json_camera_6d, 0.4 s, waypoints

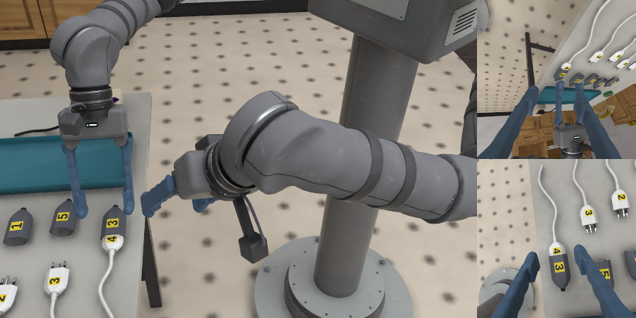R -218 76 797, 4 96 28, -99 7 -10, 58. L -87 58 675, -48 30 82, -86 3 -51, 60. Camera 658, 0 -77 -64
{"right": {"position": [-0.218, 0.076, 0.797], "rotation": [0.120, 0.270, -0.955, -0.992, 0.074, -0.104], "gripper": 0.058}, "left": {"position": [-0.087, 0.058, 0.675], "rotation": [0.181, 0.954, -0.238, -0.857, 0.035, -0.514], "gripper": 0.060}}

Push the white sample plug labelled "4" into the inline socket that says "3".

{"right": {"position": [-0.219, 0.043, 0.786], "rotation": [0.120, 0.274, -0.954, -0.992, 0.080, -0.102], "gripper": 0.058}, "left": {"position": [-0.087, 0.058, 0.675], "rotation": [0.182, 0.954, -0.240, -0.857, 0.034, -0.513], "gripper": 0.060}}
